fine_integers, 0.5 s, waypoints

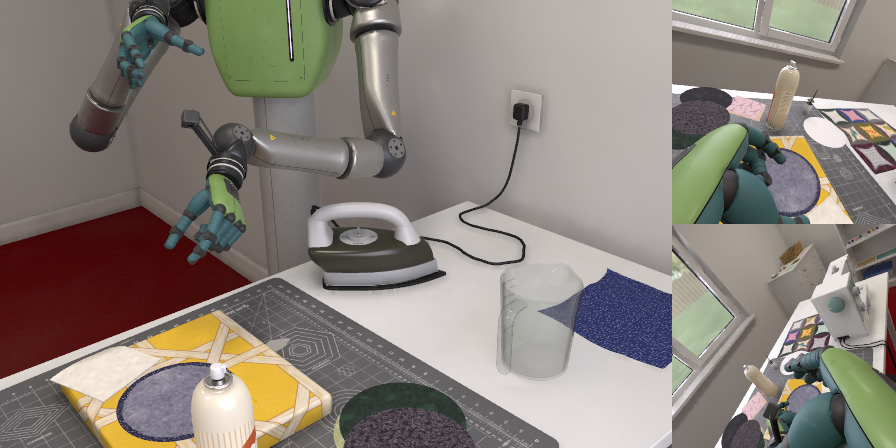R 487 -28 451, 42 84 -35, 88 -47 -7, 96, tips 15 -12 123, 21 106 124, 4 106 125, -13 107 122, -28 104 102. L 685 57 205, 64 -47 -61, -61 -79 -3, 39, tips 15 -9 124, 15 -84 125, 6 -43 74, -10 -40 66, -21 -39 60. Camera 1542 528 661, -88 -24 -41, -24 97 -4
48669,-2845,45140,-18802,-10716,-12488,9600,1492,-1201,12307,2112,10563,12425,394,10632,12533,-1256,10667,12163,-2814,10435,10223,68474,5716,20479,24619,-8588,12349,3919,1519,-948,12439,1545,-8396,12525,598,-4338,7441,-971,-4005,6609,-2085,-3915,5951

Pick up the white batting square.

48665,-2863,45158,-18782,-10720,-12491,9600,1492,-1200,12307,2112,10562,12425,393,10631,12533,-1256,10666,12164,-2814,10434,10224,75696,-3907,9141,24858,-8482,11442,3932,1523,-939,12437,1548,-8414,12525,599,-4337,7448,-977,-4014,6673,-2148,-3911,5893
